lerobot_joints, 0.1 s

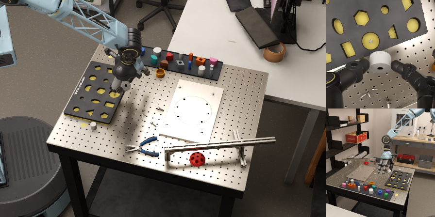R joints 69 43 44 109 -23 50 -49, 553 -297 969, -4 25 -97, 83 55 10, 37, tips 0 -32 176, 30 100 175, 0 28 178, -30 99 175. Torso joints 558. Base. Camera 282 -1594 2383, 20 61 -76, 95 -30 1
{"j1.pos": 68.9, "j2.pos": 43.2, "j3.pos": 43.8, "j4.pos": 109.3, "j5.pos": -22.9, "j6.pos": 49.6, "j7.pos": -48.5, "grip.pos": 24, "thumb_x.pos": 0.0, "thumb_y.pos": -31.8, "thumb_z.pos": 175.5, "index_x.pos": 30.3, "index_y.pos": 99.5, "index_z.pos": 174.8, "middle_x.pos": 0.0, "middle_y.pos": 28.4, "middle_z.pos": 177.6, "ring_x.pos": -30.3, "ring_y.pos": 99.4, "ring_z.pos": 174.8, "t1.pos": 557.9, "forward.pos": 0.0, "left.pos": 0.0, "turn_left.pos": 0.0}

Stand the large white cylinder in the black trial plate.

{"j1.pos": 68.5, "j2.pos": 36.3, "j3.pos": 43.3, "j4.pos": 119.8, "j5.pos": -32.9, "j6.pos": 35.6, "j7.pos": -30.4, "grip.pos": 14, "thumb_x.pos": 0.0, "thumb_y.pos": -24.0, "thumb_z.pos": 173.6, "index_x.pos": 30.3, "index_y.pos": 99.3, "index_z.pos": 174.9, "middle_x.pos": 0.0, "middle_y.pos": 17.8, "middle_z.pos": 174.1, "ring_x.pos": -30.3, "ring_y.pos": 99.3, "ring_z.pos": 174.9, "t1.pos": 557.8, "forward.pos": 0.0, "left.pos": 0.0, "turn_left.pos": 0.0}
